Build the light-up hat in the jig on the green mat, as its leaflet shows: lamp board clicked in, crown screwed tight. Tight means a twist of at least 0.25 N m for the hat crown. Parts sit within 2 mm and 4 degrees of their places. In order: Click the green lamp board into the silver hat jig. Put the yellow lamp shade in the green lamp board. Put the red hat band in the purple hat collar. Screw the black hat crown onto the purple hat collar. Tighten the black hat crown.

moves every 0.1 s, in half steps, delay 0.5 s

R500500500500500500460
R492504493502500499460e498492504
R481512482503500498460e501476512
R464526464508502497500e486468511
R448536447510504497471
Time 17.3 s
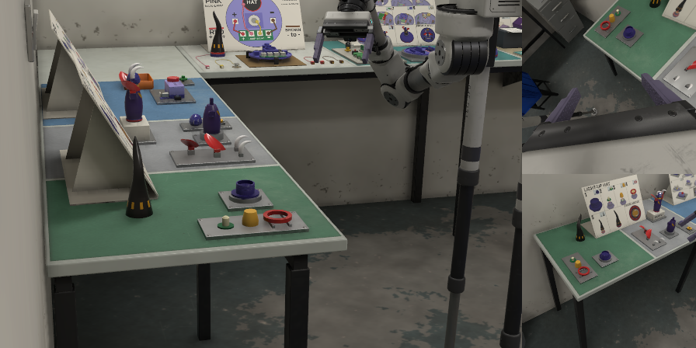C518 R542599764478571433407506536110e592632840

R437544433510504497500
R432546426512506499500
R431548422510510500500
R431546419508512501500
R433546415508512501500
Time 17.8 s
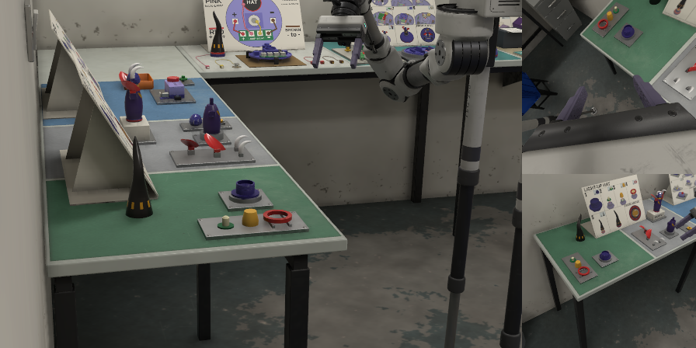C518 R537603759479573435407506537076e591628842

R435544414508512504500
R438544411505514506500
R441542412502516506500
R442542410502516506500
R443542408501516507500
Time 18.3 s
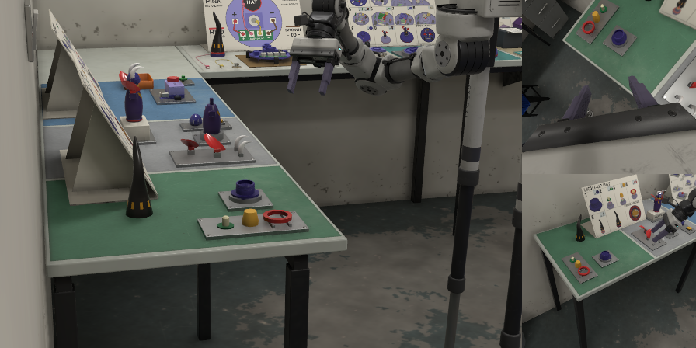C518 R520615740477579443410504543068e573623836

R446542405499516508500
R449542403496516508500e445514424
R451540401496516508500e450518420
R452540400495516509500
R457538399493518511500
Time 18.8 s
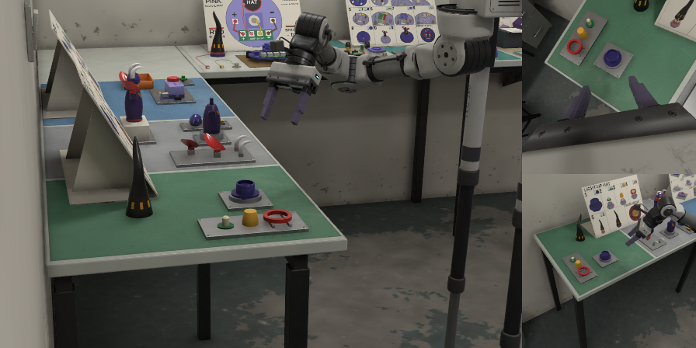C518 R504626717467580450416499554068e554619824

R461540398492518509500
R463538397490516510500
R464538396487516510500
R468536398487514510500
R472534403487514510500
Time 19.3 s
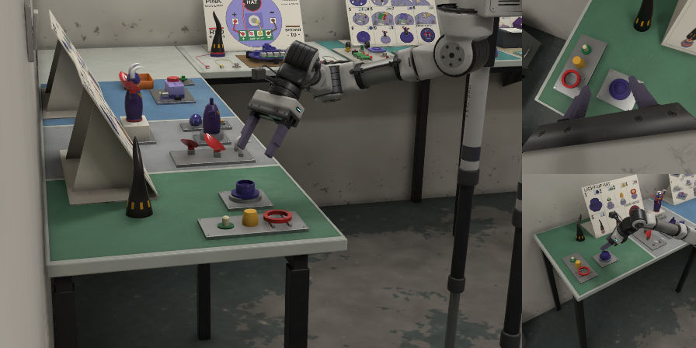C518 R491636692456576453424496565068e540622805

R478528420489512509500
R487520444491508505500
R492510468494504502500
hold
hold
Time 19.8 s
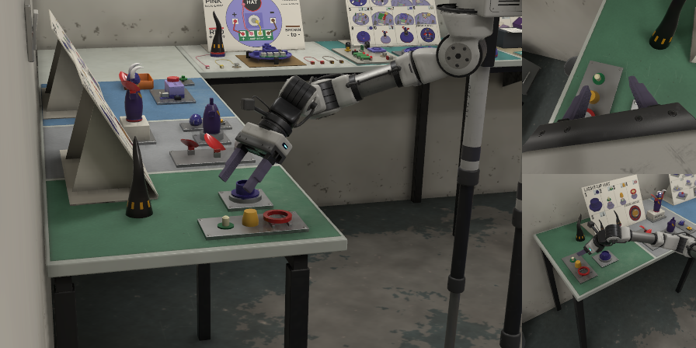C518 R482646666444568454434497575068e533627782

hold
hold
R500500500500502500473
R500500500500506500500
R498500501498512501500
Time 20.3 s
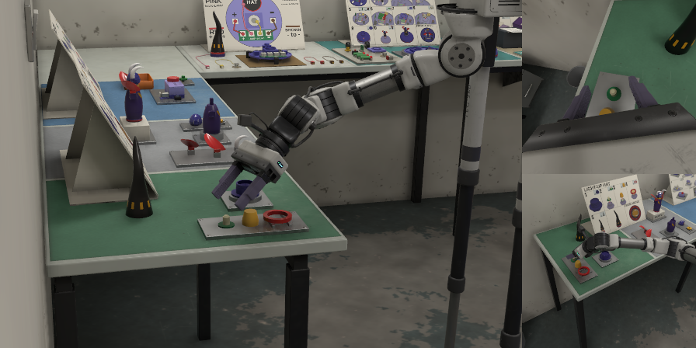C518 R479649656440564453438499579068e532630771

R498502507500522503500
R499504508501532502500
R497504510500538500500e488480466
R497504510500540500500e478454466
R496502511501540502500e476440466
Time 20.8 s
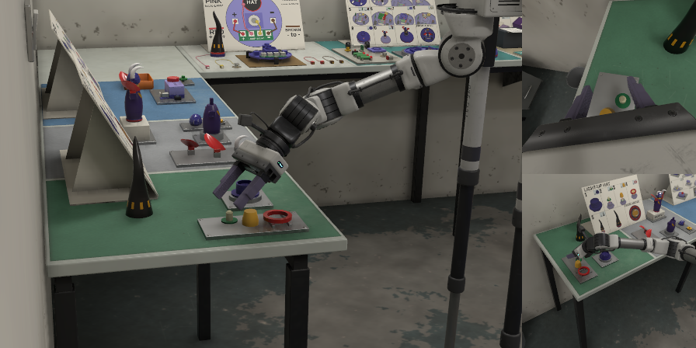C518 R479649656438564455440499580056e532630770

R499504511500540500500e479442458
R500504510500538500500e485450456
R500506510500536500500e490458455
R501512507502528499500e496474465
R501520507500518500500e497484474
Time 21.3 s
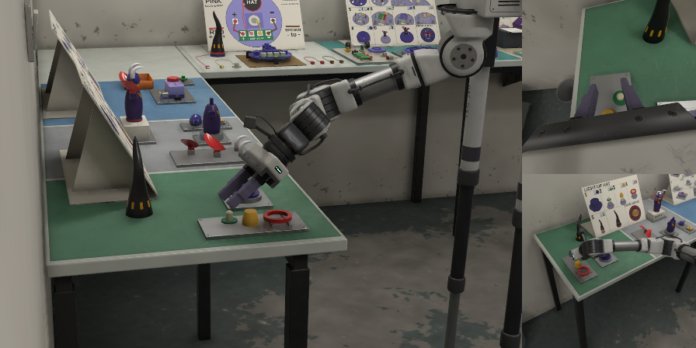C518 R479650658427564475467499594041e530627764

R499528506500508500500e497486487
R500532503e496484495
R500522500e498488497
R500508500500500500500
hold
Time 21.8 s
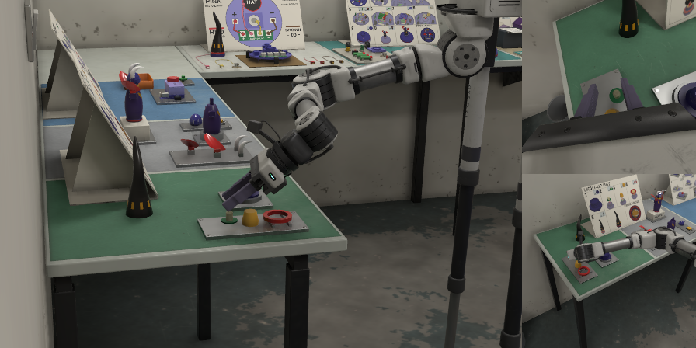C518 R478653661423564497496499600041e527616754

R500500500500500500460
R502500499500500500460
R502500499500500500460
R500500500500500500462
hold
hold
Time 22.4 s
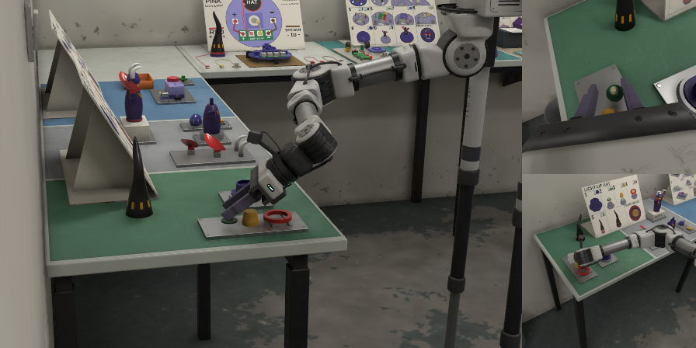C518 R478658661423564499498499600041e526613752

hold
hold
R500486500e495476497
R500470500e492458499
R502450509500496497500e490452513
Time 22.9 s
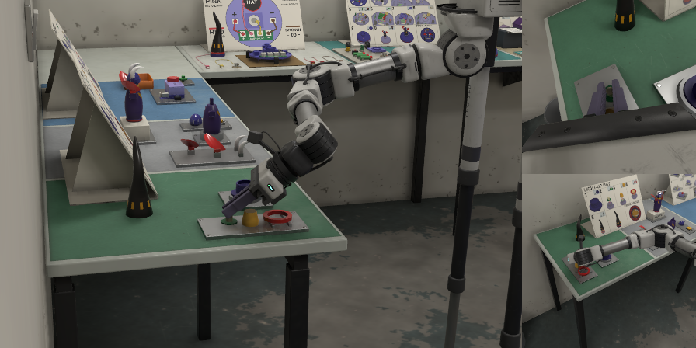C518 R478658661423564499498499600013e526613752

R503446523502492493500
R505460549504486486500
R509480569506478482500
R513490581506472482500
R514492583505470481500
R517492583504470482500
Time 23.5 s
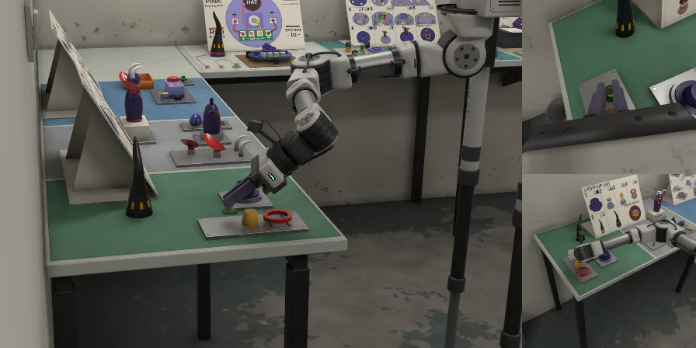C518 R479651662424565498496499600013e525606753

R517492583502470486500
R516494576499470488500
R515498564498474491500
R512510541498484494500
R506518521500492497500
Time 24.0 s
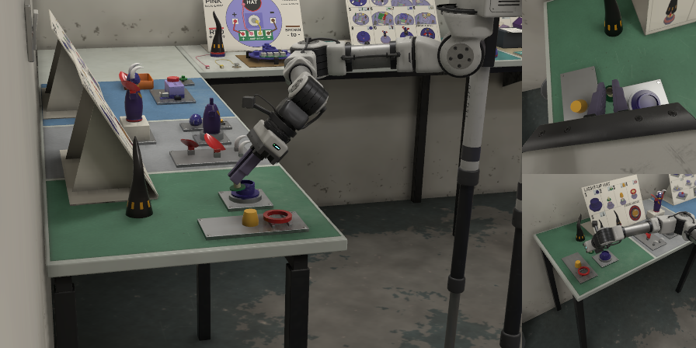C518 R482646681436575486475496597013e525601776

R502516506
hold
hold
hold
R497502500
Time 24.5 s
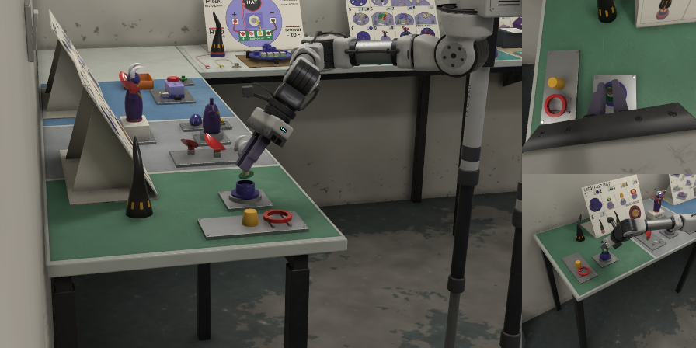C518 R486646697446580473455499589013e533602802

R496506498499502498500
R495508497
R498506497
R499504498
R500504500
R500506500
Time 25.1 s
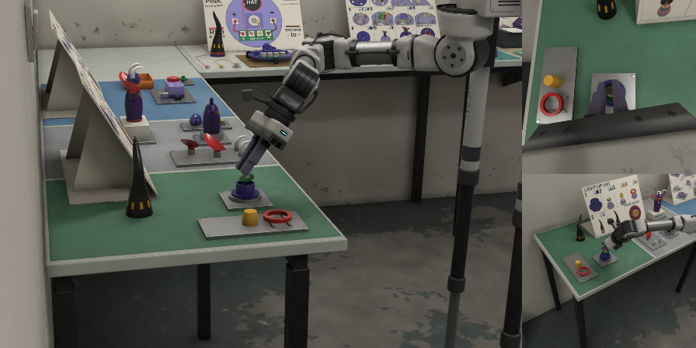C518 R485648697446580473455499589013e533603802

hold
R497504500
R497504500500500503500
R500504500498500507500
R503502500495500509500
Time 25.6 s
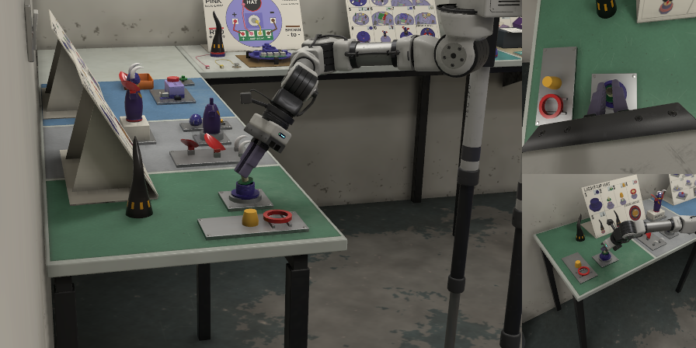C518 R485649696446580473455500589013e533603801

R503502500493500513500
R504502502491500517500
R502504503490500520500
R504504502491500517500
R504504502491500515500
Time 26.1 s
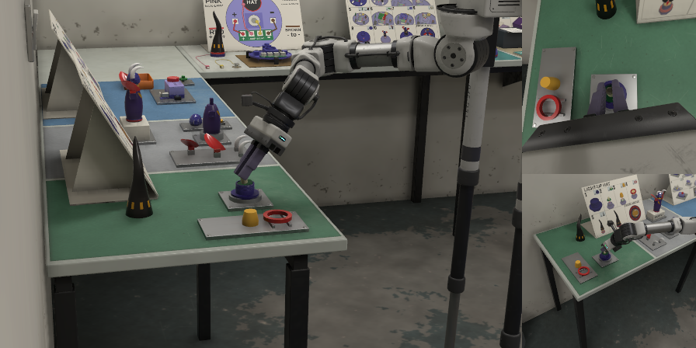C518 R485650696444578472455499589013e533604802

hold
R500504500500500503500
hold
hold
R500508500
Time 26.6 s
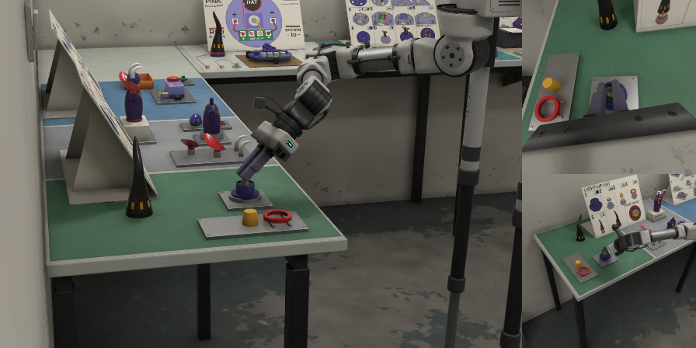C518 R486650697433566467455500589013e537610806

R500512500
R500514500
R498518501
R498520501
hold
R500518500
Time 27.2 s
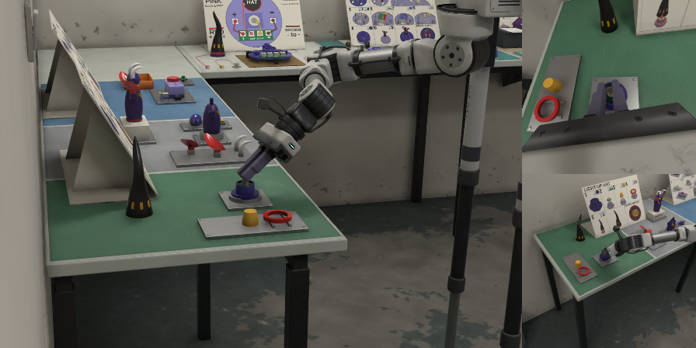C518 R486650697431564466455499589013e538612807

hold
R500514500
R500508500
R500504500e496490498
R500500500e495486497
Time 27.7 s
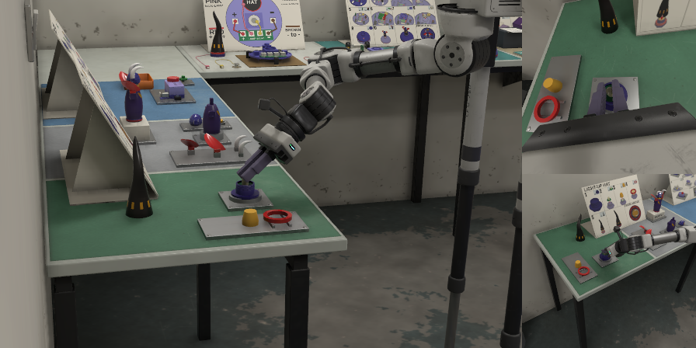C518 R486651697430563465455499589013e538613807

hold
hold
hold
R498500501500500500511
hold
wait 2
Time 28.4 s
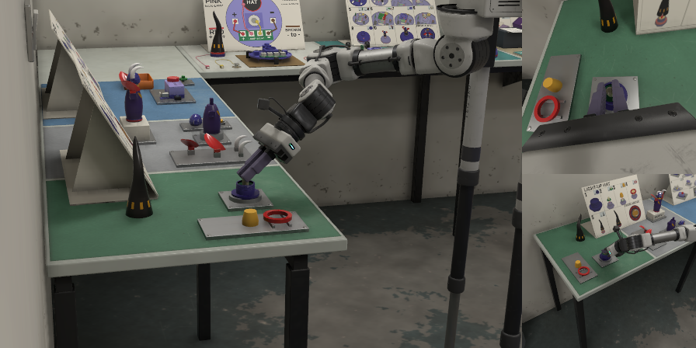C518 R486651697431564466455499589013e537611807

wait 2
R502490499500500500506
R500474497
R503470475500496500526
R507482438500488500500
R513500406499482498500e467496432
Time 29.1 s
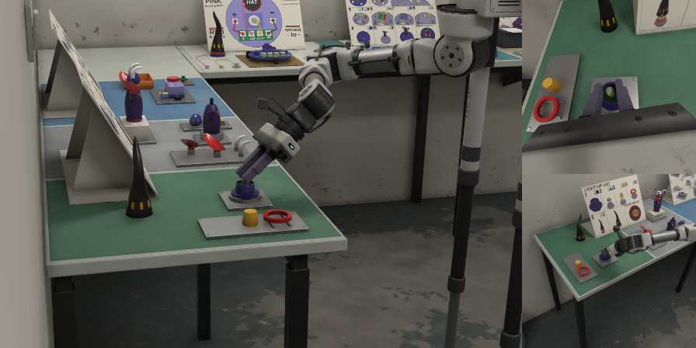C518 R486651697431564466455499589024e537611807

R516510391499480498500e465500420
R519514388500480500500e469504418
R521516394500482500500e475510420
R519512411500484500500e482506432
R515508438498488501500e490504455
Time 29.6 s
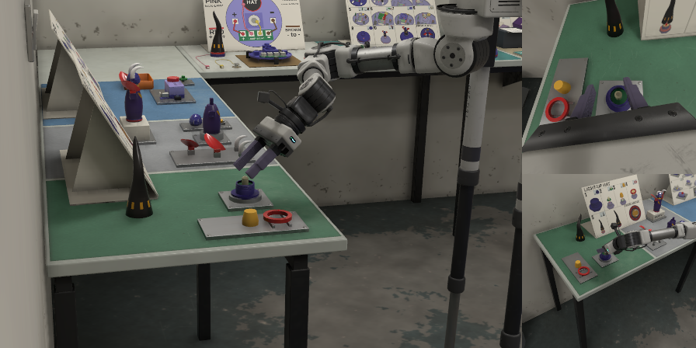C518 R487646691433564464452499588056e535609803

R508504465
R502502486
hold
R500500500
hold
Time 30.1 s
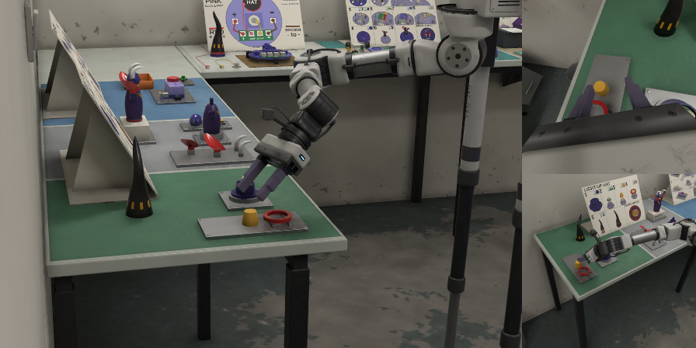C518 R491649663440565453438500578056e527610781

R499506498
R495516497502498499500
R493528495
R492534493
R493534495
R496528498
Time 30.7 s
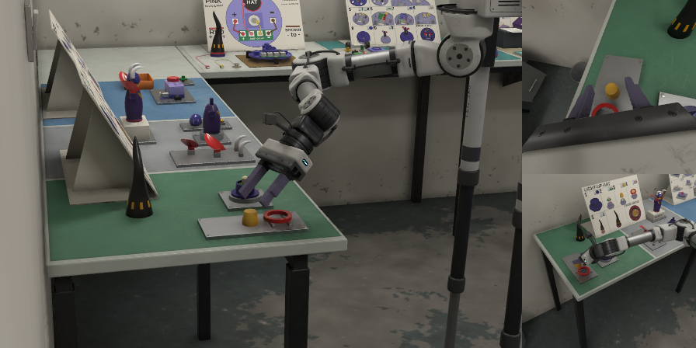C518 R492650660441564451436500577056e527610779

R497520500499500498500
hold
hold
hold
R500500500500500500460
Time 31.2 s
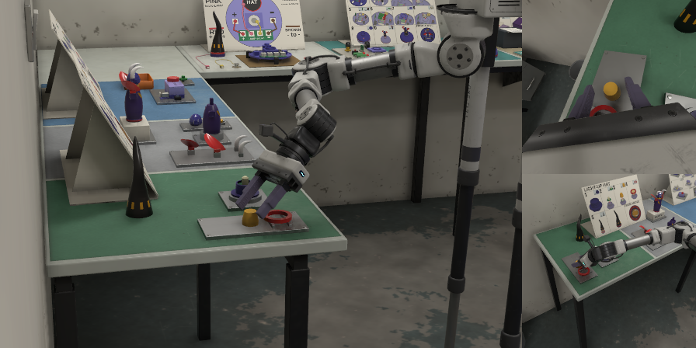C518 R491656658442565451436500577056e527613778

R500500500500500500460
R500500500500500500460
hold
hold
R500500500500500500460
R500500500500500500469
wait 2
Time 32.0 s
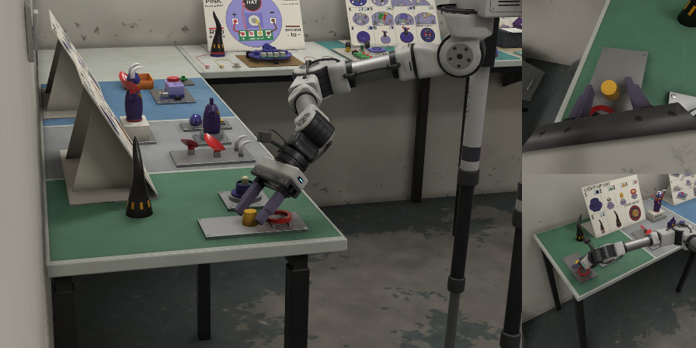C518 R490659658442565451436501577056e528615778

hold
R500484500
R500466503
R496446518502502499500
R492440539502506499500e498458530
R488452568503512498500e504460550
R484472594503516495500
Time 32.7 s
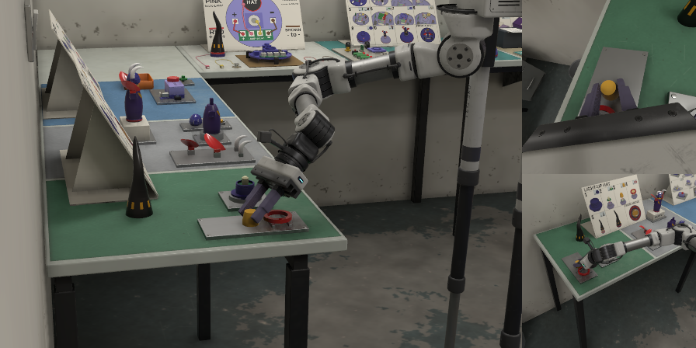C518 R490658658442565451436501577030e527615778

R486484608505518493500
R487484610505518493500
R491484601503518495500
R492488590503518495500e525484561
R495504562502512496500
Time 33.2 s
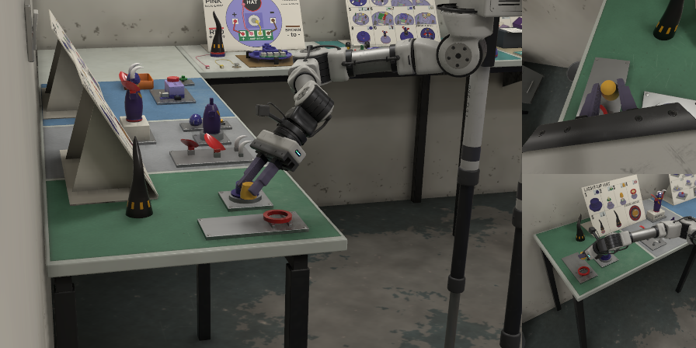C518 R489647669440566455440500580030e527607784

R496514534502506499500
R500514513502502499500
hold
R500500500
hold
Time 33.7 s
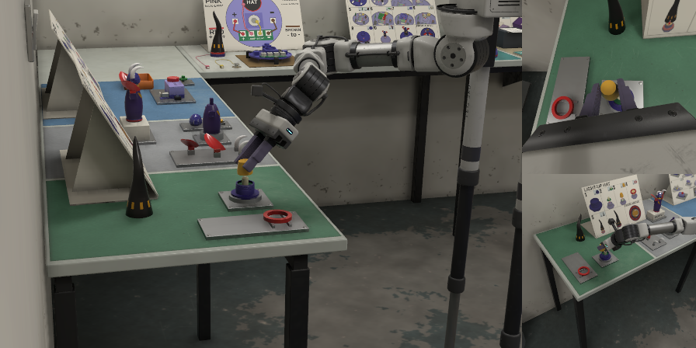C518 R486643694437571467453500588030e534604803

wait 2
R500502500498500501500
R500508500497500502500
R502510499
R502510499
R500508500
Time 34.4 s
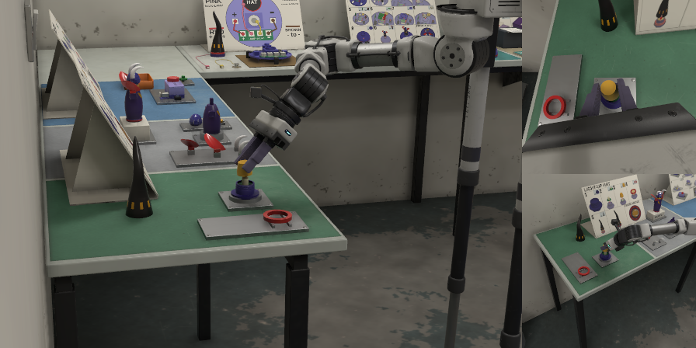C518 R486645697438571468454500589030e536605806

R500508500
R501508502
R501510502
R500510500
R500508500
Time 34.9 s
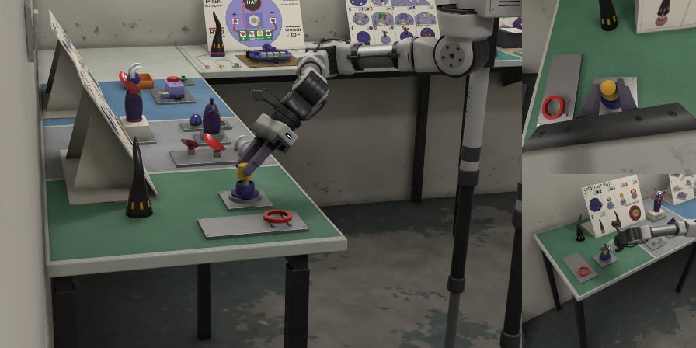C518 R486647697437570467454501589030e536606806

R500506500500502503500
R500506500498502504500
R502508499496500508500
R500508500496498511500
R501508502494500512500
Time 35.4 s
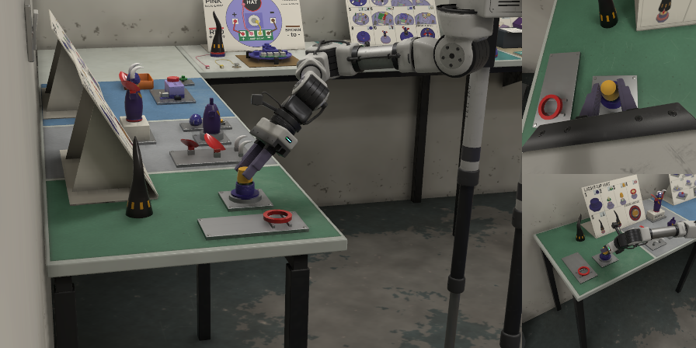C518 R486649697437570467454501589030e536608806

hold
hold
hold
R500502500500500500511
hold
